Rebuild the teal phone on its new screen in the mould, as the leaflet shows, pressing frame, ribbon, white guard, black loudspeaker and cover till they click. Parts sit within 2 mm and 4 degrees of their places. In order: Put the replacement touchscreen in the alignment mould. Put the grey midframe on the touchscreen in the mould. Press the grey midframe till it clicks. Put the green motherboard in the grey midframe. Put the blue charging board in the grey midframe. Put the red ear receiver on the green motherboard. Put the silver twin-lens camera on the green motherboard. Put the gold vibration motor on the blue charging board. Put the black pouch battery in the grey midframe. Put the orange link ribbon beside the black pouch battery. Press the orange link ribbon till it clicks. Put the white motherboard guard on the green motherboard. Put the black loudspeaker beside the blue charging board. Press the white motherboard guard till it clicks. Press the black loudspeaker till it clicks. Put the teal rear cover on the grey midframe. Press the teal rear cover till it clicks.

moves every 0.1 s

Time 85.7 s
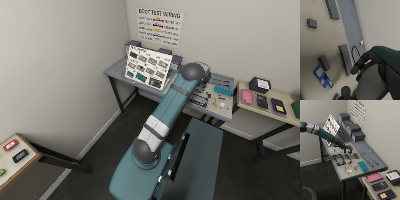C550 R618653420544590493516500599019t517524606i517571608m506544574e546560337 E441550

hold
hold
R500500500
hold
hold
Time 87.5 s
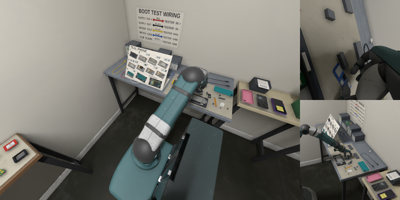C550 R618667421543590493516500599019t517524606i517571608m506544574e549567340 E441550

R499506500
hold
hold
Rt500505500i501495500
hold
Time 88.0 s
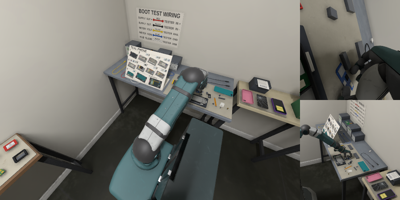C550 R618668421544590493516499599018t517524606i517570608m506544574e549567341 E441550

Ri501495500
Ri500495500
hold
Rt500497500i501496500
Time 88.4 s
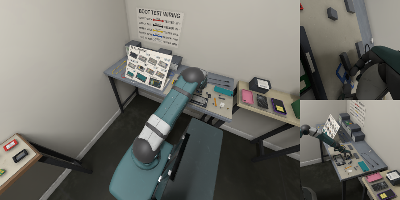C550 R618668421544590493516500599010t517529606i518564607m506544574e549567341 E441550

Rt500496500i501496500
Ri501496500
Ri500496501
Ri500496501
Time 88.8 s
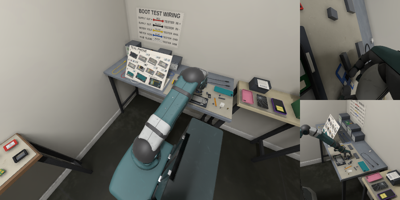C550 R618668421544590493516500599012t517525606i519560607m506544574e549567341 E441550

Ri500496501
Ri500496501
Ri500500501
Rt500503499i500499499m500500499
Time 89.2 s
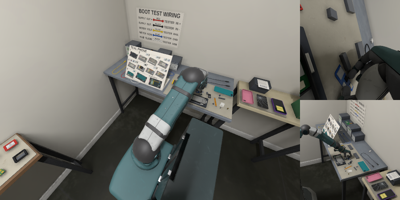C550 R618667421544590493516500599011t517524606i518557608m506544574e549567341 E441550

Rt500504499m500500497
Ri500498499
Rm500500497
Rm500500497
Rm500500497
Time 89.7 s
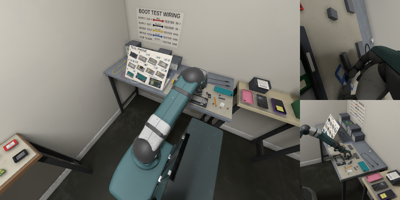C550 R618667421544590493516500599010t517526607i518559607m507544569e549567341 E441550

hold
Rm500500498
R501499499
R501494499
R500483500t500501499
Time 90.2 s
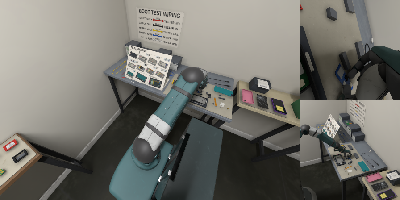C550 R618667421544590493516500599008t517527606i518557607m507544567e548566340 E441550

R498470501t500501500i500498500
R486469505500497499500t500501500i500498500
R467479512499493498500t500504501i500496501m500500508
R452489518499490498500t501505501
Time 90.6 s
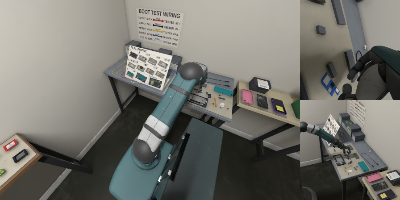C550 R611656423545589495511500599005t517529606i519555607m507543568e543559338 E441550

R447495518500489497500t501505500i501496500
R448497515500489497500t500505500i500498500
R467498509t500505500
R488499504500498500500t500505500
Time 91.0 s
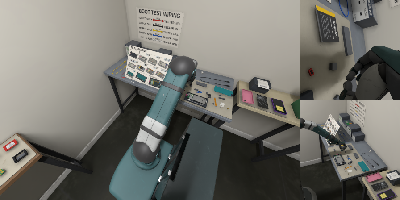C550 R593654429549587502497500600000t517535607i519552608m507544575e535554339 E441550

Rt500504500
Rt500505500
Rt500499500i499506500
R501499502501504504500t499486499i498517499
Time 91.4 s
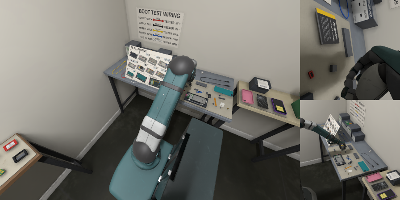C550 R592654430549587502497500600000t517539607i519553608m507544575e535554339 E441550

R503499505501508508500t499484499i498518499
R504499508502513513500t499487500
R504499511502517517500t500494500i499506500
R503500510502516515500t500497500
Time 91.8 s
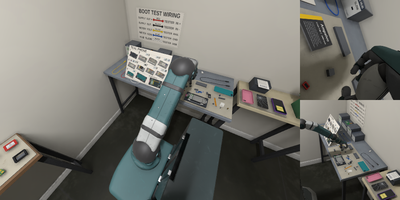C550 R593654433532595496515499599019t516524607i517571607m507544575e537557341 E441550

R502500507501512511500
R501499504501507506500
hold
hold
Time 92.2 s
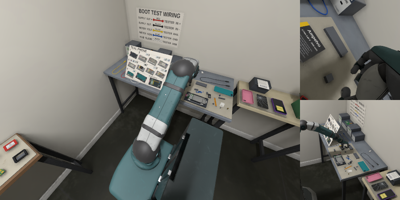C550 R593654435521598494527500596020t517522606i517572607m507544575e538560342 E441550

hold
B495500502
B483500506
B469500513
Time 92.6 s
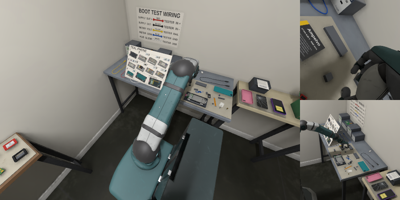C550 R593654434521598494527500596020t517522606i517572607m507544575e539560342 E441550

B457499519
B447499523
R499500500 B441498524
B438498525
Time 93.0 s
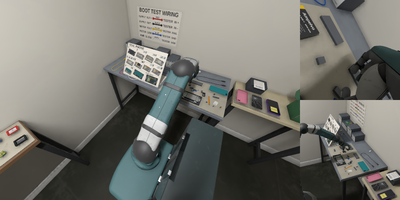C550 R593654434521598495527500596020t517522606i517572607m507544575e538560342 E441550

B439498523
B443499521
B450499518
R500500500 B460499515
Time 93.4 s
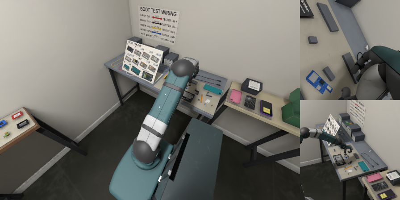C550 R593654435521598495527500596020t517522606i517572607m507544575e537560342 E441550

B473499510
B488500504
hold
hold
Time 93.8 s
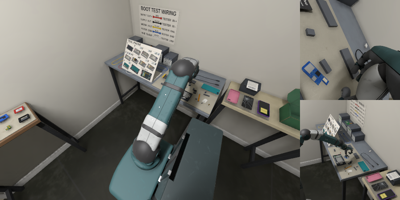C550 R593654434521598495527500596020t517522606i517572607m507544575e538560342 E441550

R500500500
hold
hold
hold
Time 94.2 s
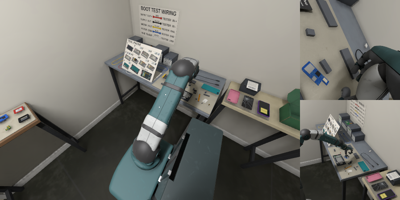C550 R593654434521598495527500596020t517522606i517572607m507544575e538560342 E441550

R499511501
R498521502500499500500
R498522502
R499516501
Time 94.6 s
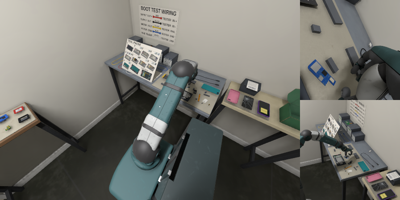C550 R592660435521598494526500597020t517522606i517572607m507544575e538563344 E441550

R499509499500500500500
R500503500
R500500500
hold
R500501500
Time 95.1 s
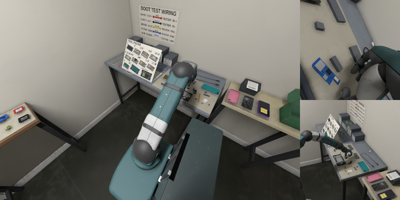C550 R592663435521598494526500597020t517522606i517572607m507544575e539564345 E441550

R500507500
R501513499
R501514499
R500511500
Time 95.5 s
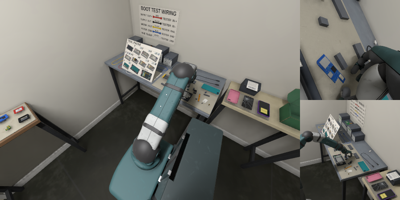C550 R593667435521598494526500597020t517522606i517572607m507544575e540566346 E441550

hold
R500502500
hold
Ri500500501
Rt501505500i501496501
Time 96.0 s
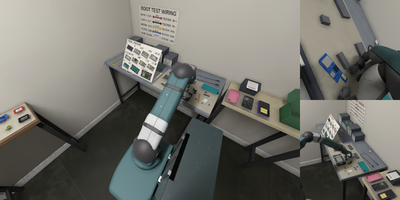C550 R593668435521598495526500597020t517522606i517571607m507544575e540567347 E441550

hold
Ri500495500
Rt500502500i500495500
hold
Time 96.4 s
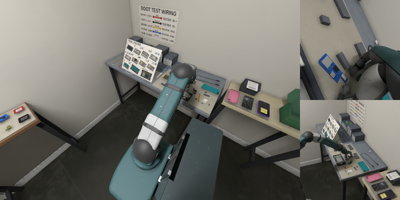C550 R593668435521598495526500597012t517527606i518565607m507544575e540567347 E441550

Rt500502500i500496501
Rt500502500i500496501
Rt500503500i500496501
Rt500503500i500496500
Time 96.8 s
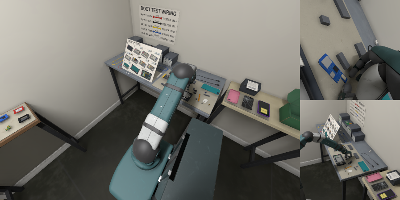C550 R593668435521598495526500597007t517530606i518561607m507544575e540567347 E441550

Rt500504500i500495500
hold
Rt500503500i500496501
Rt500503500i500496501
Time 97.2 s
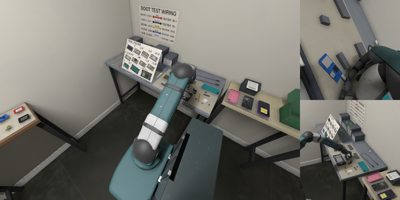C550 R593668435521598495526500597001t517534606i519556607m507544575e540567347 E441550

Rt500503500i500496501
Rt500503500i500495500
Rt500500499i500499499m500500499
Rt501501498i501498498m500500497
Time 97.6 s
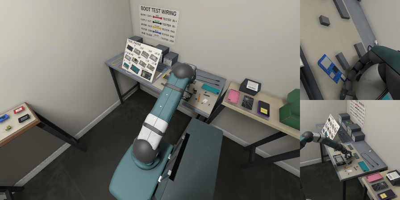C550 R593668435521598495526500597000t517535607i519555608m507544574e540567347 E441550

hold
Rt501503498i501497499m500500497
Rt500503499m500500497
Rm500500497
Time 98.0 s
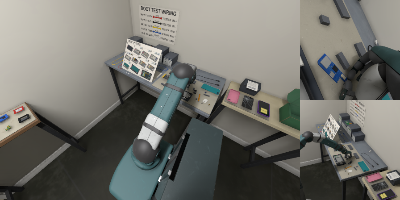C550 R593668435521598495526500597000t518535606i519555607m507544570e540567347 E441550

Ri500497499m500500497
hold
R500502499m500500498
R503501498499500500500
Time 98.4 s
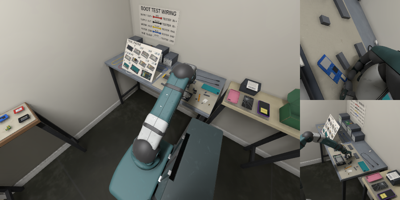C550 R593668435521598495526500597000t517535606i519555607m507544567e540567347 E441550

R506500498
R510500498
R512500498499500499500
R512500498
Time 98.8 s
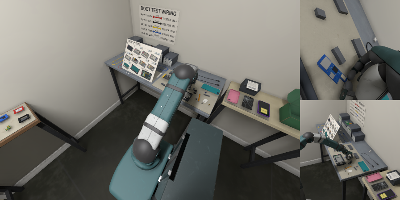C550 R597668434522597493526501597000t517534606i519555607m507544567e541568346 E441550

R512500498500501499500
R512500499500501499500
R511500499
R506500500
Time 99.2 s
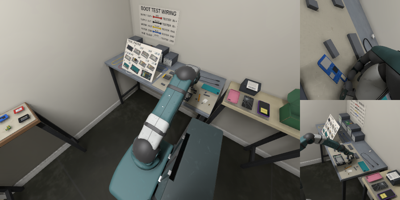C550 R601668434523597493527501596000t517534606i519554608m507544567e543569346 E441550

hold
hold
Ri500498499
Rt500501500i500499500
Rt500499500i500501500
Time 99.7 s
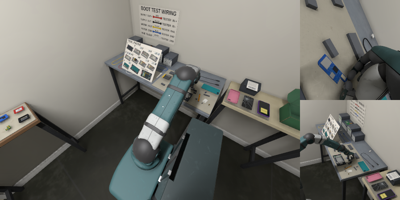C550 R601668434523597493527501596000t517534607i519554608m507544567e544570346 E441550

Rt500496500i500503500
Rt500494500i499506500
Rt500496500i499509500m500500502
Ri499508500m500500505
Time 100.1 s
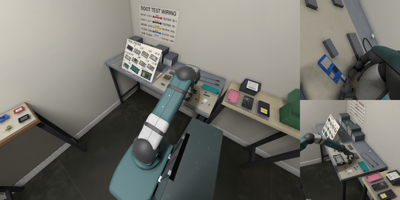C550 R601668434523597493527501596008t517529607i518560608m507544567e544570346 E441550

Rm499500506
Ri500502500
Rm500500503
hold
Rm500500501
hold
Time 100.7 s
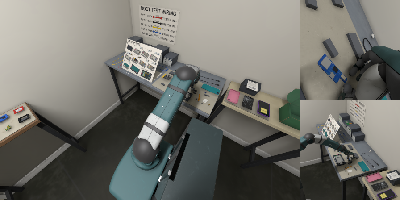C550 R601668434523597493527501596010t517529606i518565607m506544574e544570346 E441550

R500499500t500494500i499506500
R500494500t500493500
R499488500t499494500i499505500
R491488500500498499500
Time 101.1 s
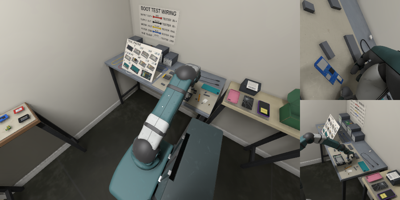C550 R601665434523597493527501596020t517523606i517571608m506544574e543568346 E441550

R482492501500496499500
R480494502500496499500
R483496501500497499500
R489498500
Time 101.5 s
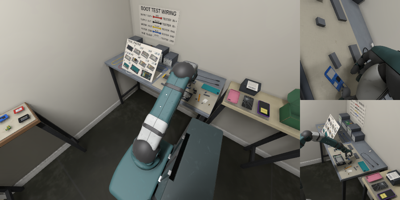C550 R593662434525597494522500598020t516522607i517571608m506544574e539564345 E441550

hold
hold
hold
R500507501500501501500
R500514501
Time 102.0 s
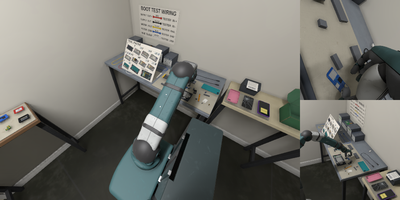C550 R593663435524597494522500598020t516522607i517571608m506544574e539564345 E441550

R500515500500501501500
R500511500
R500506499
hold
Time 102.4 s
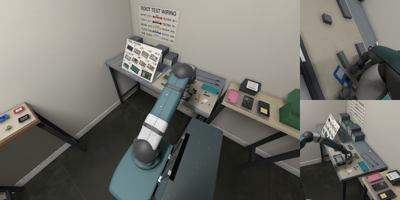C550 R593668435524597494523500597020t516522607i517571607m506544574e540567347 E441550

hold
Rt501505500i501496501
hold
Ri501495501
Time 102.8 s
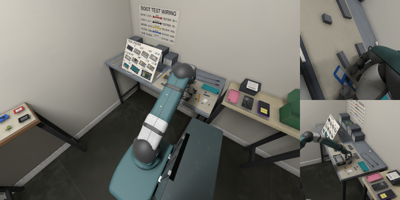C550 R593668435524597494523500597015t517526607i518568608m506544574e540566347 E441550

Rt500502500i500495500
Ri500495500
Rt499497500i500495500
Rt500496500i501496501
